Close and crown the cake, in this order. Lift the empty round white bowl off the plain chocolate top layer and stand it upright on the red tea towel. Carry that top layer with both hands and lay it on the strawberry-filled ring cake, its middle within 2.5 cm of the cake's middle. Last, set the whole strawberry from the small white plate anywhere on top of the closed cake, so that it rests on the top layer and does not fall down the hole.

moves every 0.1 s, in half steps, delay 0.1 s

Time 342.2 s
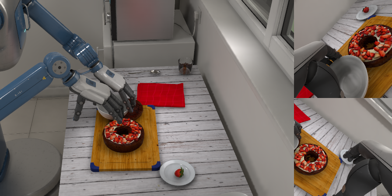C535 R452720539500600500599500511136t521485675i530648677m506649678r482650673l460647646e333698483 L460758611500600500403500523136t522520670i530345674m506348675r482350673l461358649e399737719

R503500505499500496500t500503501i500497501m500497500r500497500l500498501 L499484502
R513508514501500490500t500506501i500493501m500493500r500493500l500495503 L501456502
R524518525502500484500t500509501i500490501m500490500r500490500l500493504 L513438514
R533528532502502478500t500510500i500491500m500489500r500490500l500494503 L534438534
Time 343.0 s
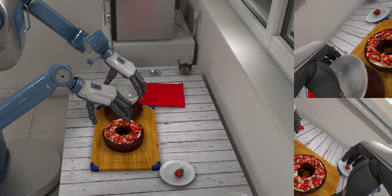C535 R464729549522598501597478509106t521503677i530630678m506630678r482631673l461633653e332708488 L474747623500600501403500523136t522520671i530345673m506348675r482350673l462358649e405731725

R534532561503502472500t500511500i500489500m500489500r500489500l500492502 L579500571e509482544
R528532565503500472500t500511500i500489500m500489500r500489500l500491501 L579500571e510480540
R521530570503500474500t500510500i500489500m500489500r500490500l500490500 L580498571e511480538
R513528574503500474500t500510500i500490500m500489500r500490500l500490500 L578498572e510480534
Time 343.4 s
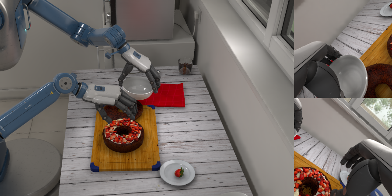C535 R473736562540592502591460508078t521517677i530616678m506616678r482616673l461621655e332723498 L491747638499600501403499523136t521520671i530345674m506348676r482350673l462358649e407727734

R507528576502502476500t500509500i500495500m500495500r500495500l500490500 L578500572e510480532
R500526579501502480500t500502500i500495500m500495500r500495500l500495500 L579498571e511478528
R495522579501500480500t500502500r500496500l500496500 L577504570e510478523
R490522578503500482500m500499500 L573512567e507480519
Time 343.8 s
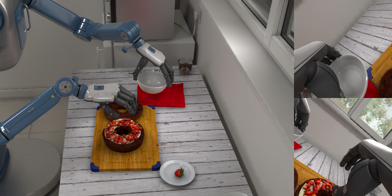C535 R475741579554584502584446506061t521525677i530607678m506607678r482608673l461611655e328742516 L508748653499600501403499524136t521520671i530345674m506348676r482350673l462358649e410722741

R480524573503500482500t501513498i500493499m500497499 L560528555e503492511
R473522569503500482500t500502500i500499500m500499500 L540550537e493508504
R463522563502500484500i500501500 L520560520e488516499
R454522556502500486500 L504552507
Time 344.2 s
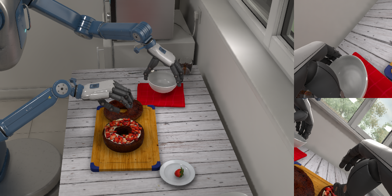C535 R471746594565576503576435505052t522531676i530603678m506605678r482606673l461609655e318754537 L520757663499600500403499523136t521520671i530345674m506348676r482350673l461358649e411720744

R460518541501500490500 L497536503
R480508520 L496516501499500498500
R495500505 Lt500495501
hold
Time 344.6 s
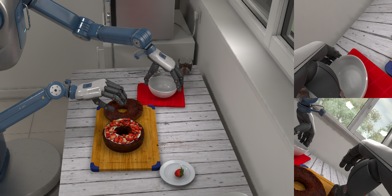C535 R465748601569572503572430505056t521528677i530605678m506605678r482606673l461609655e305758551 L521763664500600500403500523136t521520671i530345674m506348676r482350673l462358649e409722744

hold
hold
hold
R495496503 L496494501
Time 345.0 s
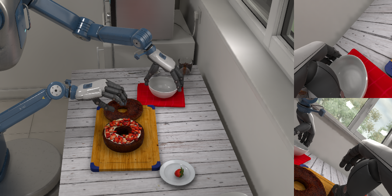C535 R465748601569572503572431505056t521528677i530605678m506605678r482606673l461609655e305757551 L521763664500600500403500523136t521520671i530345674m506348676r482350673l462358649e408723744

hold
hold
R498498501501500498500
hold
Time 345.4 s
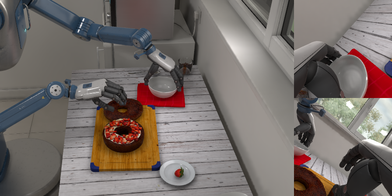C535 R465748601569572504572431505056t521528677i530605678m506605678r482606673l461609655e305757551 L520763664500600500403500523136t521520671i530345674m506348676r482350673l462358649e408723744

L498496501
L498500501
L498504501
L498504501
